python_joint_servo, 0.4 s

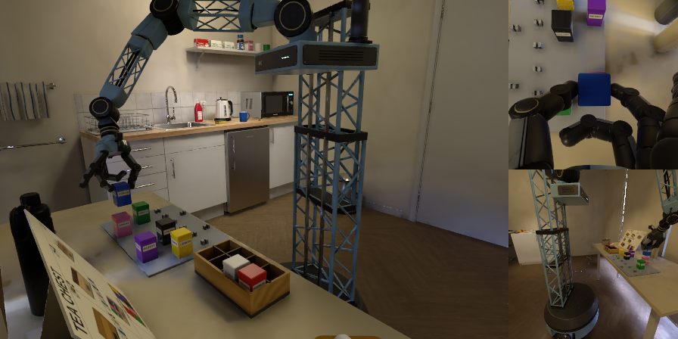R joints 37 80 34 86 -13 37 -31, 710 -24 179, -10 52 -85, 95 29 7, 43, tips 0 -33 176, 30 115 165, 0 33 179, -30 -26 119. Torso joints 823. Base. Camera 648 1060 481, -35 -90 -25, -93 37 -2
arm.servo_j([0.654, 1.399, 0.592, 1.496, -0.226, 0.653, -0.542])
arm.gripper.move(0.043)
arm.move_thumb(0.000, -0.033, 0.176)
arm.move_index(0.030, 0.115, 0.165)
arm.move_middle(0.000, 0.033, 0.179)
arm.move_ring(-0.030, -0.026, 0.119)
torso.move(0.823)
base.move(0.000, 0.000, 0.000)

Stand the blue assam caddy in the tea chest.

arm.servo_j([0.587, 1.358, 0.582, 1.687, -0.209, 0.470, -0.467])
arm.gripper.move(0.028)
arm.move_thumb(0.000, -0.023, 0.174)
arm.move_index(0.030, 0.116, 0.164)
arm.move_middle(0.000, 0.019, 0.175)
arm.move_ring(-0.030, -0.025, 0.119)
